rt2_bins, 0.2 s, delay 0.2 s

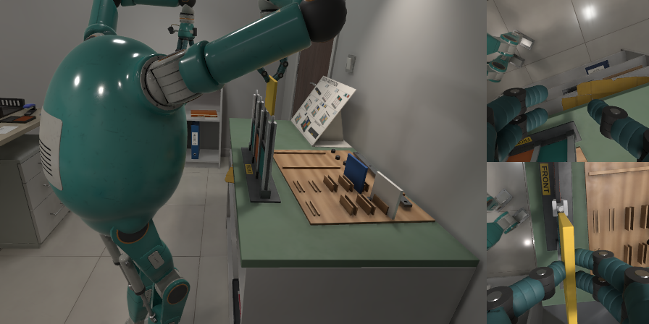R 339 -235 366, 7 -6 -100, 77 -63 10, 2, tips 0 -8 144, 12 11 146, -12 11 146. L 379 268 359, 0 1 -100, 89 45 0, 35, tips 0 27 145, 12 -26 147, -12 -26 147. Base. Camera -352 -835 482, 65 65 -40, 72 -69 6

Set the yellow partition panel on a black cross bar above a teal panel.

0 128 128 121 128 128 128 255 128 128 128 128 128 128 128 127 128 128 128 128 128 128 128 183 128 128 128 128 128 128 128 128 128 128 128 128
